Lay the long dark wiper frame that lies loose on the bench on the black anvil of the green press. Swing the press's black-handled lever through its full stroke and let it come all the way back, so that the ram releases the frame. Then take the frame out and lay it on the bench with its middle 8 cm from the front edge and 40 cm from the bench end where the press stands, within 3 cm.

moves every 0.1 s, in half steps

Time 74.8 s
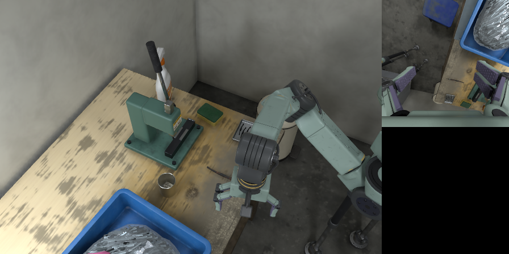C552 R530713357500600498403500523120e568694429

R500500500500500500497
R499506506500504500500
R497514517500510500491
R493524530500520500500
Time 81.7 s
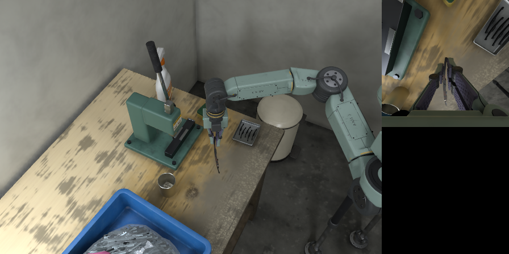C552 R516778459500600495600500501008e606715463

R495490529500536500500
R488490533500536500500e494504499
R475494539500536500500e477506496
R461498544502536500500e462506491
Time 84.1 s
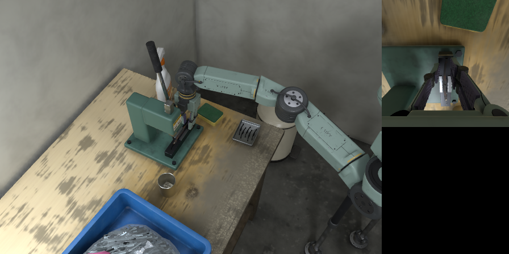C552 R490781483497600495587500451023e575725451

hold
R502502502
hold
hold
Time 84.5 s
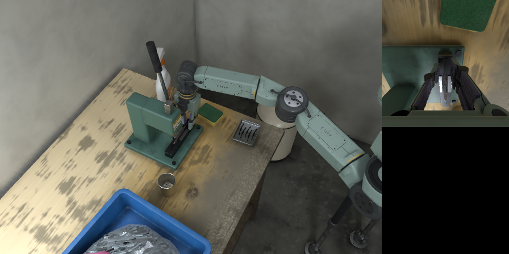C552 R490781483497600495587500451023e575725452

R502482502
R506464499502500502509
R523450490507500507500
R540450476510500510519
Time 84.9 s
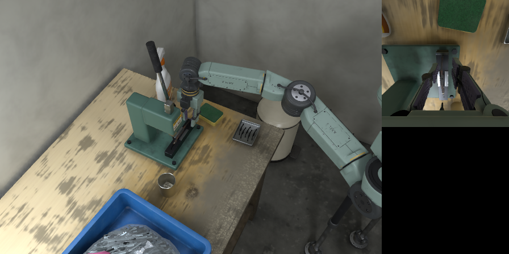C552 R494774481494600499587504450033e580720454

R553448470513500516500
R562444460516498519516
R559430459516498519500e615468528
R540414464514500520516e585490519
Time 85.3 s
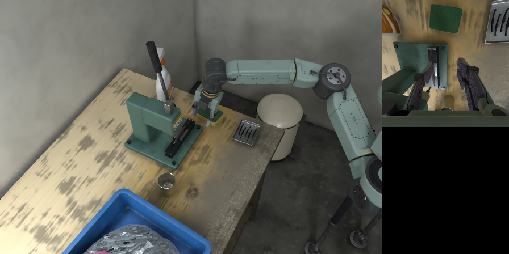C552 R505763474482598509586520453053e605709461

R514406477511500518500e546494508
R494400487509500517512e513496502
R479400494506500513500e489490494
R467398498506500513511e472488489
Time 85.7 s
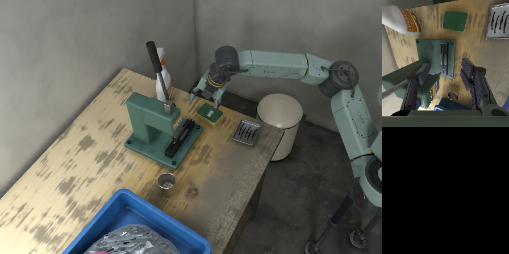C552 R504739471469594517582535455071e610708462

R463400499506500513500e465488486
R463402499506500513511e462482483
R463400499508500511500e459478477
R463400499508500513511e449490479
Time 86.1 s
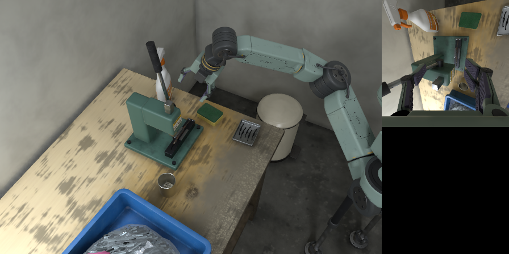C552 R496718470461590522578544457085e602704458

R463402499508500513500e445492476
R464404501508500513512e442492472
R465402500508500513500e441484464
R465402500506502513512e443476456
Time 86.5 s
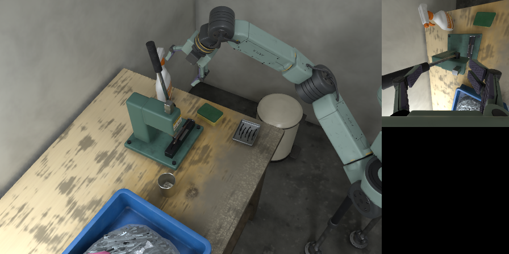C552 R489697470453585526574553459100e590702452

R464402501508502513500e441468446
R460404501508500513508e443458435
R450440507508500511500e452468440
R438486519508502511500
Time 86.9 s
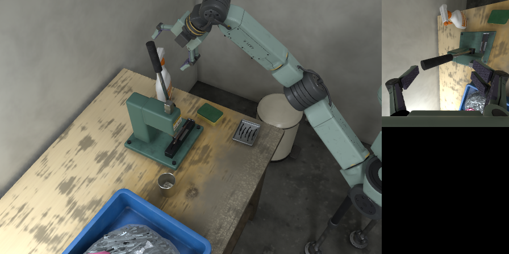C552 R479681471447580529570561462110e578694438

R438532528505502507500
R448554528
R463550521
R472540515
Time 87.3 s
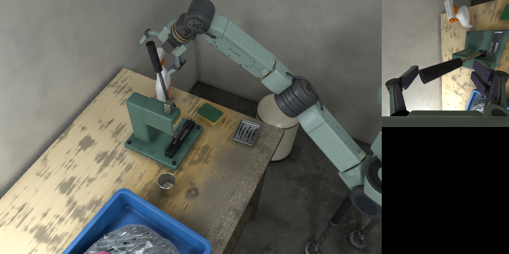C552 R470690476445578530568562462110e572697436

R483524509
R493512505
hold
hold
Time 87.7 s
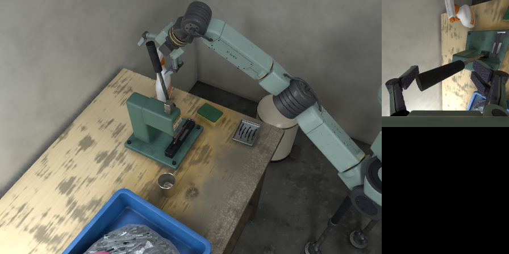C552 R468693477445578531568563462110e571699436

R502500498
R514500489
R533500480
R555496468
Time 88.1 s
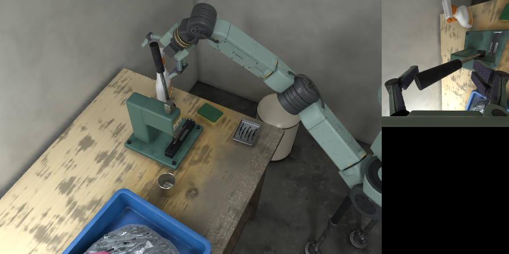C552 R473692474445577531568563462111e575701441

R572496458498500498500
R583500452
R588506449
R589514451497498496500
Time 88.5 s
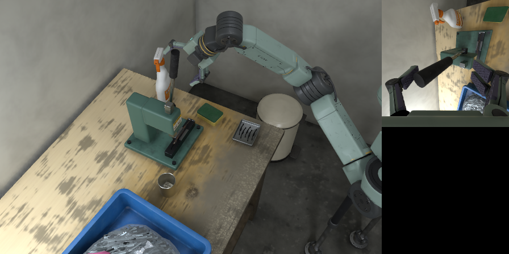C552 R490692464445577531567563462111e589705453

R587520452
R587526452e569512532
R583534454497500494500e572506527
R581540455e581498522
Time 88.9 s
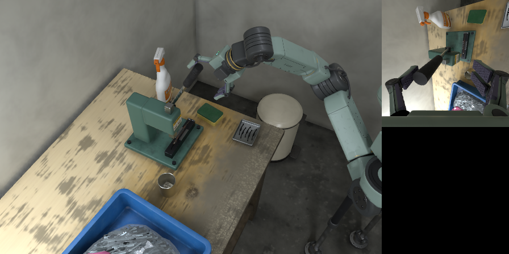C552 R509698454446579530569562462111e604709461

R580548457e581504520
R574556460497500496500e580502514
R570562461e576510513
R566570463497498494500e565522512
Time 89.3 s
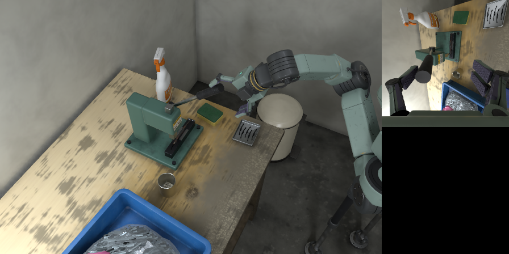C552 R524711445447579530569561461111e621710464

R561576466e570516507
R553582470e564518505
R548588473497500496500e552532507
R540592476e540546509
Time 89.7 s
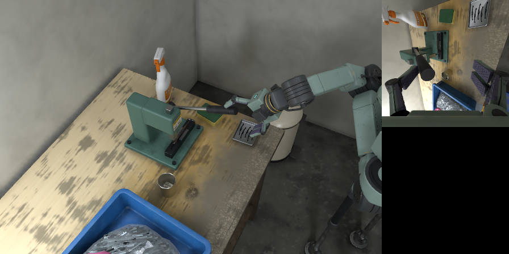C552 R535728439448580529570560461111e635716466

R533592482497500494500e530548509
R524580487
R515566491
R509552494497500496500
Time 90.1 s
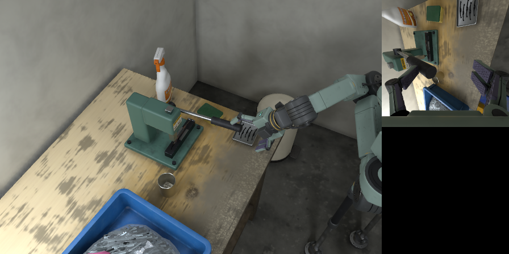C552 R540744437449581529571559461111e641725467

R506538497e497534507
R502522500e493526505
Re492516503
hold
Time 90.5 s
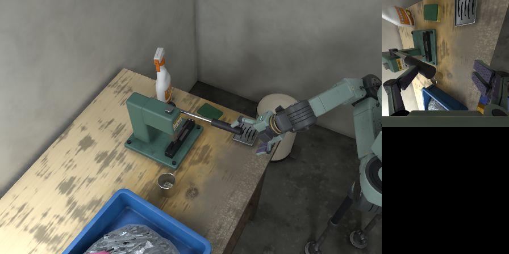C552 R540747437448581529570559461113e641730468

hold
R498490500
R494468503
R487440506500500498500
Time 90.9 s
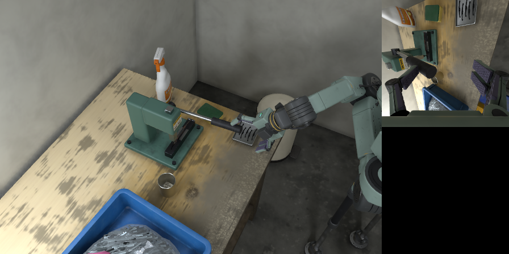C552 R540742437449581528571558460111e639728468

R480420512
R471410518500500500500
R461408521
R456412524500500502500
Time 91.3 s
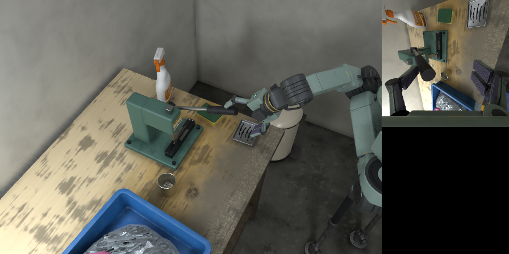C552 R533724441449581528571558460111e633717467

R450416527
R443420531502500502500
R437426534
R432432537503500504500
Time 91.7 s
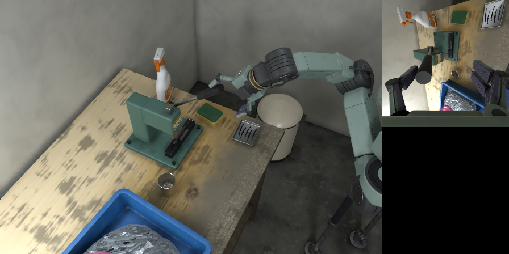C552 R521707447448581529571559461111e623707463

R428440540
R422444543e427480481
R419450543503500504500e417492481
R417460546e419496478
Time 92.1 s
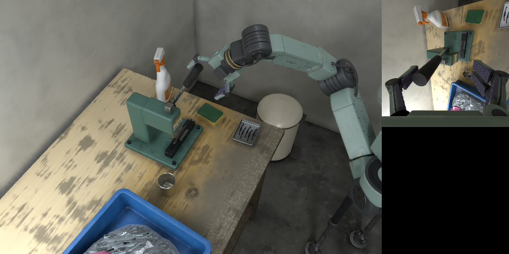C552 R504697457447580529570560461111e608703459

R417466546503500504500e416504475
R413474548e417502468
R409484549503500506500
R411492549
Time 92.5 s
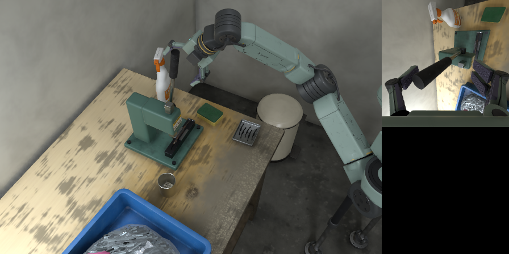C552 R486692467446579529569561462111e590702452

R415496546
R422502543503502504500
R437506534
R454502525
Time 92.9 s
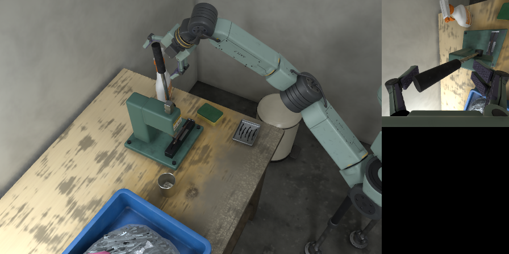C552 R471693475446579530569562461111e577699441

R465496519
R481494510
hold
hold
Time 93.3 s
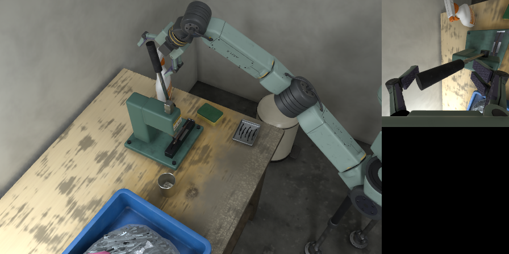C552 R468693477445578530568562462110e571697436

hold
R509482494
R520464488
R535442479
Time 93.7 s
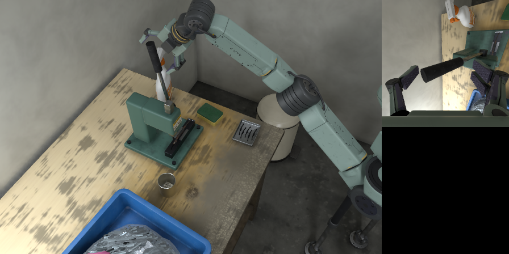C552 R471688475445578531568563462110e573696435

R546438475500500500493
R558468475497500496500
R566516482494500491485e541528556
R555562492494500487500e539556566
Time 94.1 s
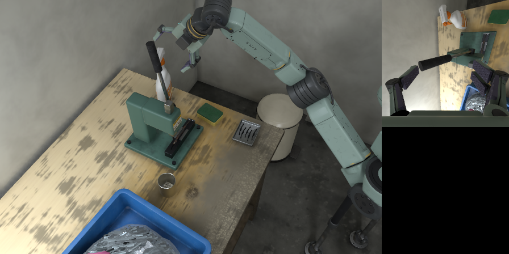C552 R483684470448580529570560461110e580694441

R544592498494500487478e535566567
R536602499492500487500
R537606501491500485475
R535602502491498485500
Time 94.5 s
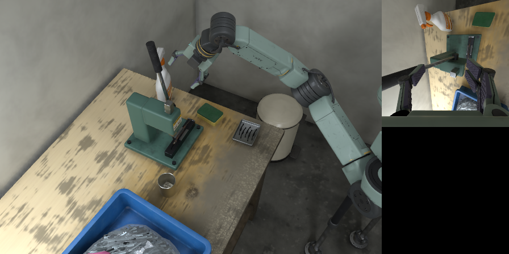C552 R491705470455586526575552458084e588708454

R535604502491498485484e543544537
R537606501491500485500e549540534
R539604501491500485490e552530529
R535602500492500487500e543532525
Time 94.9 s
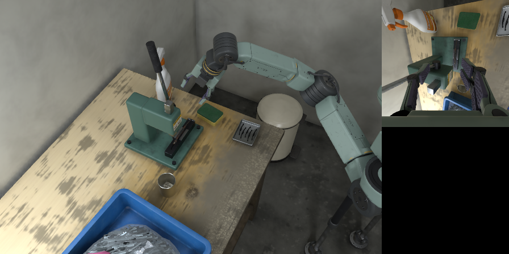C552 R499727471464591521579542456067e598717462

R537604501491500485487
R535604502489500486500
R529602503489500486484
R516602509489500484500
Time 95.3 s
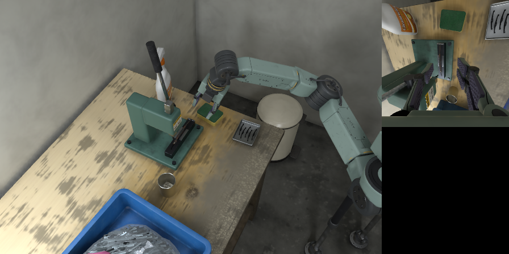C552 R506750471473595515583531453050e605727466

R499602516486498480480
R473590527482498477500
R448574536481498475484
R439556536484498479500
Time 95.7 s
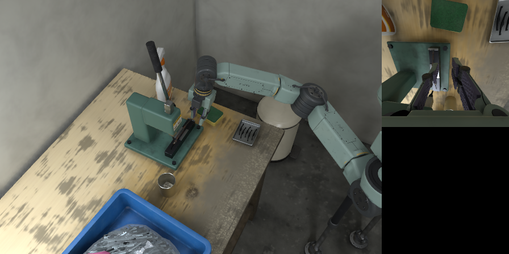C552 R499768478490599501587510452026e593733463

R439548534487500482495
R454536527492500489500
R468528516
R483516509502500500500
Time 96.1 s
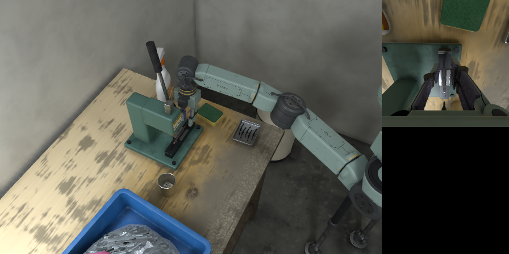C552 R490776482497600495588500452024e574733452

hold
R498500502
hold
hold
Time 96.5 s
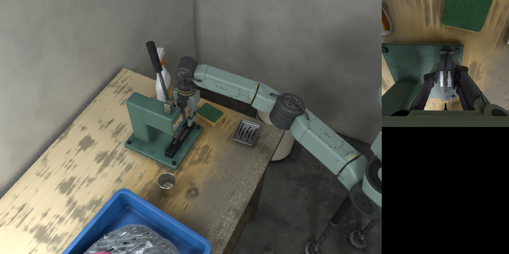C552 R490776482497600496588501452024e573733451

R500508500
R500520500
R502524500
R502522500
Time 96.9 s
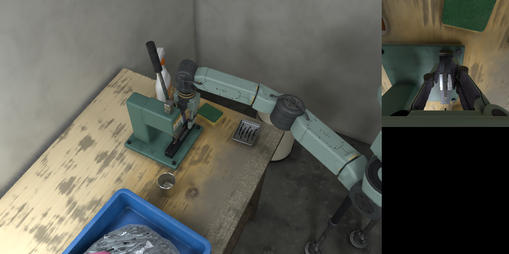C552 R490780482497600496588501452024e574735452

R500512500
R500506500
hold
R500500500498502500476
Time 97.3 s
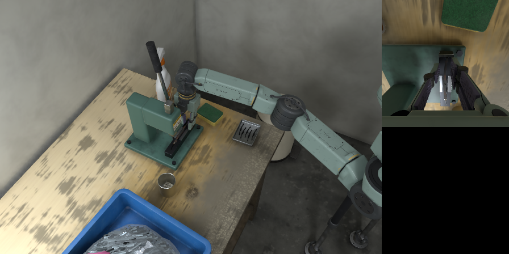C552 R490781482497600496588501452024e575736453

hold
R500500500500500500500
hold
hold
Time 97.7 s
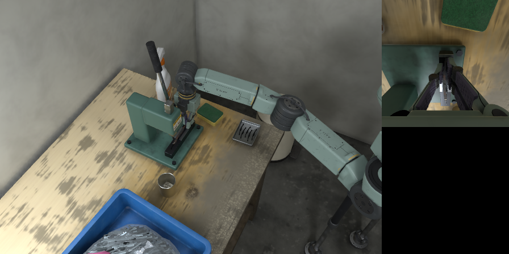C552 R490781482497600496587501452008e575736453

hold
hold
hold
R504482497
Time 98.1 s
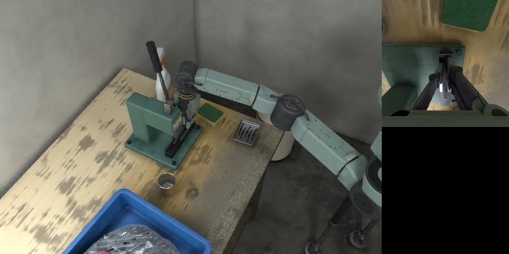C552 R490781482497600496587501452008e575736453

R510466490
R535470471
R562488452
R576500439e595512552
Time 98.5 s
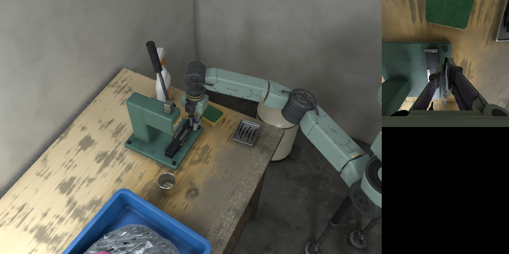C552 R499776475496600497587502451008e585736459

R576504427e591494540
R570510414e581486530
R562516407e563496521
R551518403e541506513
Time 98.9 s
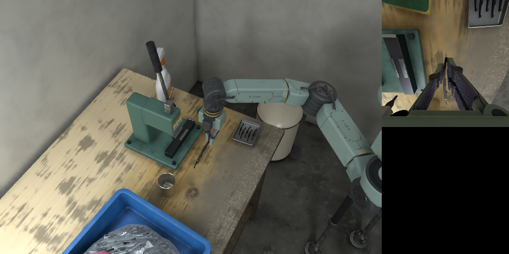C552 R513778457496600497587502451008e603734466

R545520400
R542518399498502498500
R542520399
R542522399
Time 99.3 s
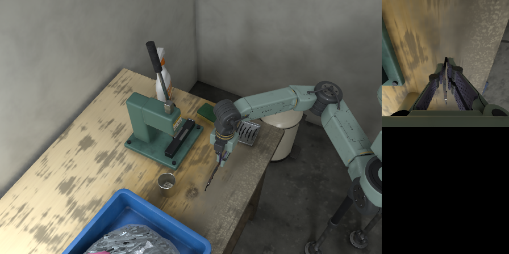C552 R522782436496600496587502451008e608736468

R541524401
R534534421
R528544440498500498500
R516544467
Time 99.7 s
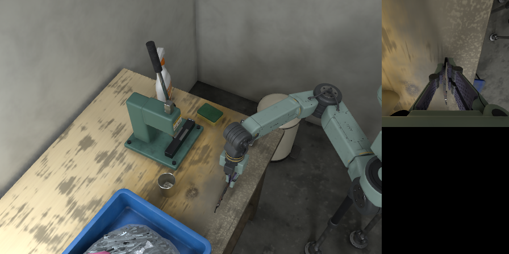C552 R529790420497600496587501450008e609739468

R507534484
R503518495
hold
hold
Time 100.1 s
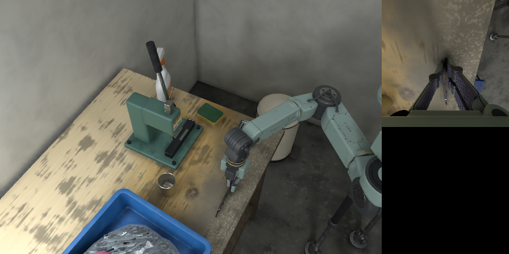C552 R530794420497600495587500451008e609742468

R498500500500500500522
hold
R500500500
hold
